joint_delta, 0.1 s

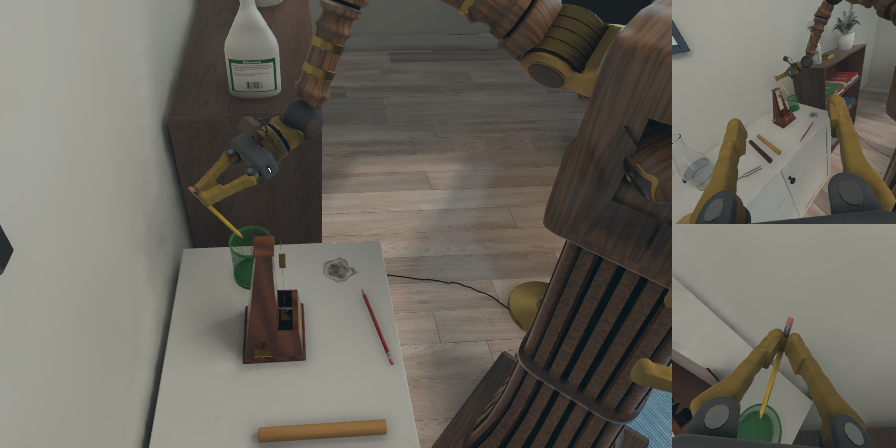R joints 146 55 -25 103 134 -45 -4, 503 -612 249, 93 -20 -32, -21 -98 0, 5. L joints 124 42 30 117 58 -48 32, 416 41 371, 4 -100 -5, -100 -4 4, 100. Torso joints 487. Camera 897 -5 837, -56 -46 -68, -65 76 2

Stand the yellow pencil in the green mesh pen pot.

R491505506496498498498501
